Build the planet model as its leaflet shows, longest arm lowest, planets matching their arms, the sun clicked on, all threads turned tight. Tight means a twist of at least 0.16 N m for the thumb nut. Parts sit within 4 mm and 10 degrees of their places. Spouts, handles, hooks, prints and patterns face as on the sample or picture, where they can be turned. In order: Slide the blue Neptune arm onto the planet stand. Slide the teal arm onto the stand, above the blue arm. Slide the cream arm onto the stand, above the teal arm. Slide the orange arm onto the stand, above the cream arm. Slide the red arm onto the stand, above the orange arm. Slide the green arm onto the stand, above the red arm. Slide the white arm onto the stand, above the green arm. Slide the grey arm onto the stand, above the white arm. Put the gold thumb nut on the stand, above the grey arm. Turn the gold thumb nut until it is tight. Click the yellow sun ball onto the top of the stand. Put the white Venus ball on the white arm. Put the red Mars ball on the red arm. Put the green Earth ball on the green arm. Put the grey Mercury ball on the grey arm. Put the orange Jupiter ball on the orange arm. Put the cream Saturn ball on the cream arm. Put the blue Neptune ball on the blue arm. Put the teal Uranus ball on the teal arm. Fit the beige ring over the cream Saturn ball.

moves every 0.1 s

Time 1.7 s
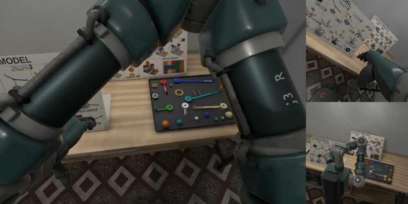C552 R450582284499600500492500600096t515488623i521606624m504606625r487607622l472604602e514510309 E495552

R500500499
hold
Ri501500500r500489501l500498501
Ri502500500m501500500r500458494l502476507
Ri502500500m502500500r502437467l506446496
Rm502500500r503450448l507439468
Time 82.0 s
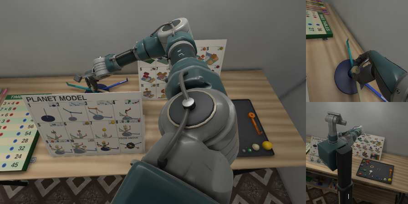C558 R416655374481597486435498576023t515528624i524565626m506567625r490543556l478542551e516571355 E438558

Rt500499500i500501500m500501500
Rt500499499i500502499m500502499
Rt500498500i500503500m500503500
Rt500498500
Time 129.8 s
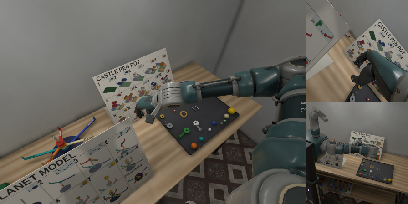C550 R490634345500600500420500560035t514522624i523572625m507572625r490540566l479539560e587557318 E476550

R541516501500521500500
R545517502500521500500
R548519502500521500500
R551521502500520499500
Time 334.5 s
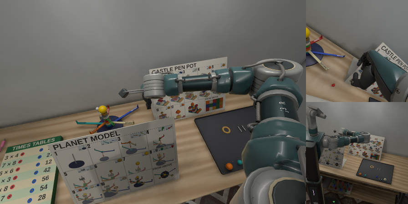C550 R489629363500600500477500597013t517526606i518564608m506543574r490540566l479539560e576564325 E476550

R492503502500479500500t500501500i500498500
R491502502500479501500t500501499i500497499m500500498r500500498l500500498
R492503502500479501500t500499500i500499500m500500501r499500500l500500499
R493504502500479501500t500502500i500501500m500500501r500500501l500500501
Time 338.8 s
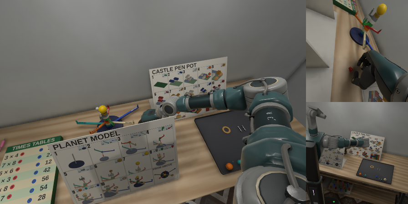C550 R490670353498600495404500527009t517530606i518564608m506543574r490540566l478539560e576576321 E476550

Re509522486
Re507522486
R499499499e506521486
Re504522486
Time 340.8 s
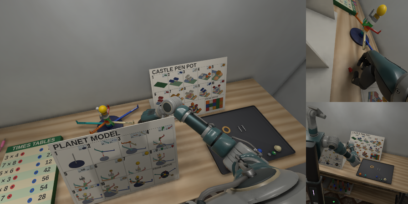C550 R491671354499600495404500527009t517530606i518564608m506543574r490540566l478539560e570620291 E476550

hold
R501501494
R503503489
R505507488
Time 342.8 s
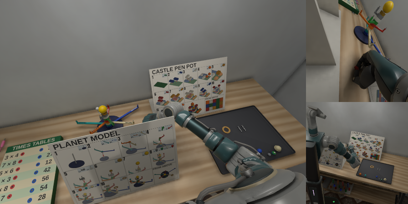C550 R492675350499600495404500527003t517533606i518558608m506543574r490540566l478539560e571620288 E476550

R499500499i500499499m500500497r500500497
Rt500503499i500498499m500500497r500500497l501500497
R499499499m500500497r500500497
R501495500m500500497r500501498l500501498
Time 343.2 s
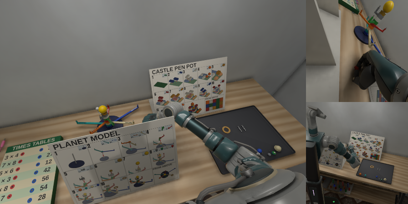C550 R492676350499600495404500527002t517534606i518558607m507544571r490540563l479539557e571620288 E476550

R502491501r500501498
R503490501501496500500i500498500l500501499
R504493500502491500500m500500499
R506496499502485499500
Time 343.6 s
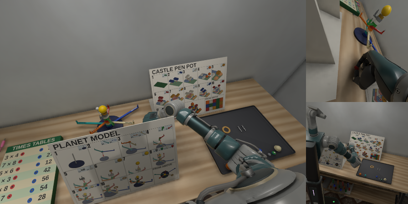C550 R493673351499600496402500522002t517534606i518558608m507544569r490541561l479540555e573619289 E476550

R508497498502482499500
R508497498503482500500i501497499
R509497497502484500500
R511497496501490500500
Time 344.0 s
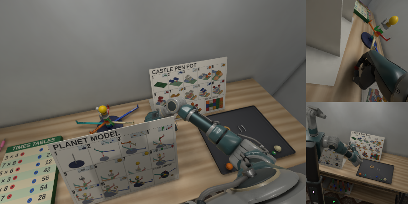C550 R497672350500600499400500498002t517534606i519558608m507544568r490541561l479540555e574616292 E476550

R515496496501497500500
R525496493500504500500
R535495491500507500500
R541496490500509500500e532488477
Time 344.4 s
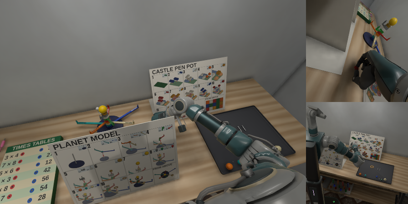C550 R506670348500600500400500500002t517534606i519558608m507544568r490541561l479540555e582613289 E476550

R540497491500510500500
R534498493500509500500
R529499495500509500500
R530501496500510500500
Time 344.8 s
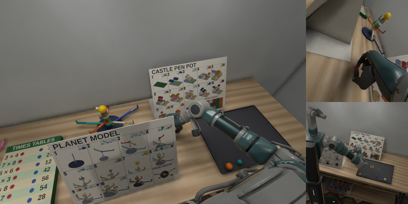C550 R521669346500600500401500513002t517534606i519558608m507544568r490541561l479540555e592607281 E476550

R535503496500513499500
R538504496500514499500
R537504496500514500500t501501500i500497498
R529503497500511500500
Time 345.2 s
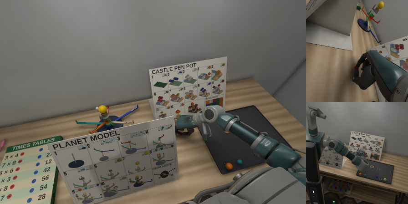C550 R535671345500600500405500530002t517534606i519558608m507544568r490541561l479540555e600602272 E476550

R520502498500508500500
R509501499
R503501499500501499500
hold
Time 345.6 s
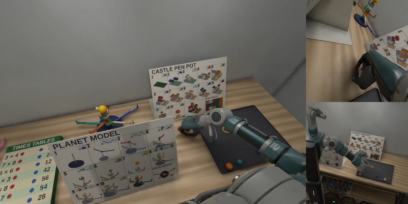C550 R541672344500600500407500537002t518534606i518557608m507544568r490541561l479540555e602600269 E476550

hold
hold
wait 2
R499503499
R499506499
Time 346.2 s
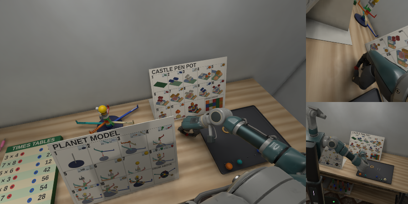C550 R541672344500600500407500537002t518534606i518557608m507544568r490541561l479540555e601600270 E476550

R500509499
R500508499
R500505499
R499502499
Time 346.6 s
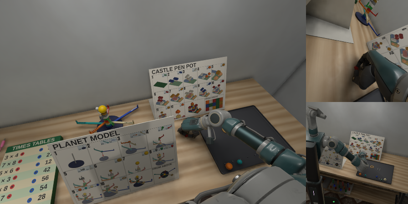C550 R541675344500600500407501537002t518534606i518557608m507544568r490541561l479540555e600602269 E476550

hold
hold
hold
Rt500501500i500499500
Rt499500500i500499500
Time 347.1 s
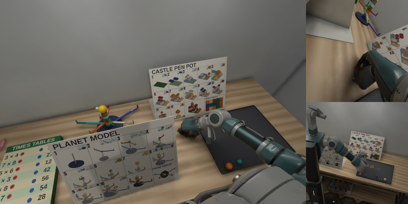C550 R541675345500600500407500537002t518534606i518557608m507544568r490541561l479540555e600602270 E476550

Rt500499500i500501500
Rt500498500i500502500
Rt501497500i500503499
Rt500496501i499503500
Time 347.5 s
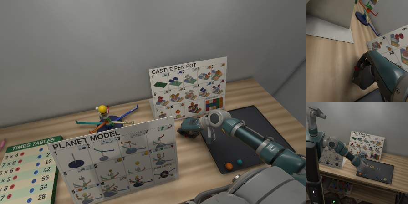C550 R541675344500600500407500537005t518532606i518560608m507544568r490541561l479540555e600602270 E476550

Rt500497500i499505500m500500502r500500502l500500501
Rt500499500m500500504l500499502
Rm500500505r500499503l500499503
Rr500500502
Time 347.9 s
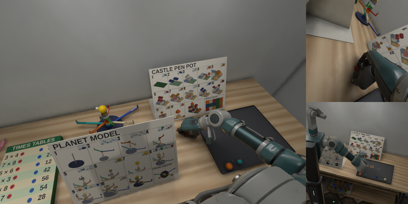C550 R541675344500600500407500537010t518529607i518564608m507543572r490540563l478539557e600602270 E476550

Rr500500502l500500502
Rm500500501r500500502
Rl501500501
hold
Rt499500500
hold
R500497498
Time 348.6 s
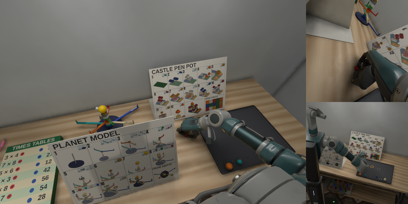C550 R541675344500600500407500537010t517529607i517565608m507543574r490540566l479539559e600602270 E476550

R500495496500501501500
R501493497496505502500
R500493498492510504500
R500494500489513505500
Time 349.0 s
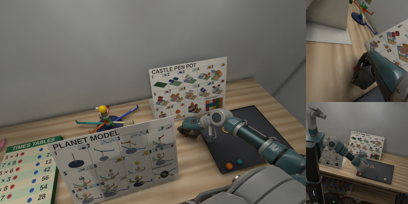C550 R541673344496600493411500545010t517529607i517565608m507543574r490540566l479539559e601601269 E476550

R500498499489513506500
R500500499489513506500
R500500499490513507500
R500499499490513507500
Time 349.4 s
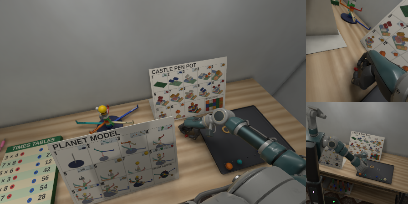C550 R541673343484597480420499560010t517529607i517565608m507543574r490540566l479539559e600603269 E476550

R501500499490513507500
R500500499491513508500
R499500499491513509500
R500500499492513509500
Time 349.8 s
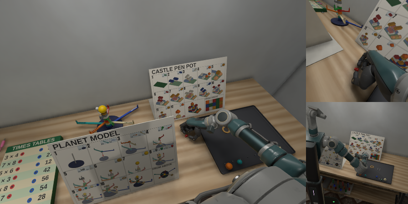C550 R540673343469591472432500574010t517529607i517565608m507543574r490540566l479539559e599605267 E476550

R500500499492512508500
R500500499495508505500
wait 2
R499500499500500500500
hold
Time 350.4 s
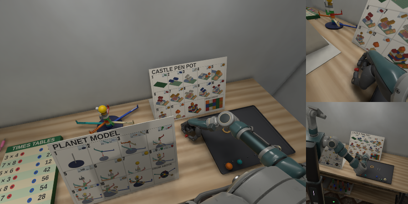C550 R540673343460587470440500580010t517529607i517565608m507543574r490540566l479539559e598606265 E476550

hold
hold
R500502499
R500505499
R499507499
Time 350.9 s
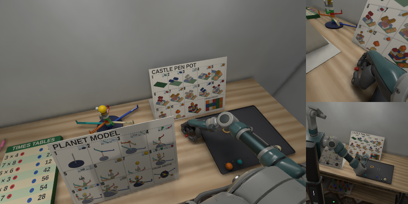C550 R540674343460587470440500580010t517529607i517565608m507543574r490540566l479539559e597607265 E476550

R499506499
R499504499
hold
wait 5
R500499499t501505500i501495500
